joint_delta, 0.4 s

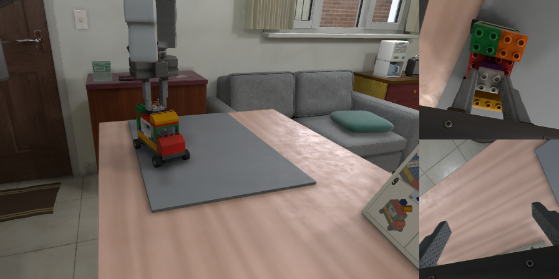R joints 147 2 -135 110 -33 41 -164, 455 -76 1162, 0 0 -100, 0 100 0, 110. L joints 117 59 -127 137 -71 0 108, 362 367 972, 0 0 -100, 82 57 0, 31. Torso joints 764. Base. Camera 510 -375 1184, -1 92 -38, 100 2 2

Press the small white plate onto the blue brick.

R499497500494499505498500 L489502496493506492491489 T499 B500500500
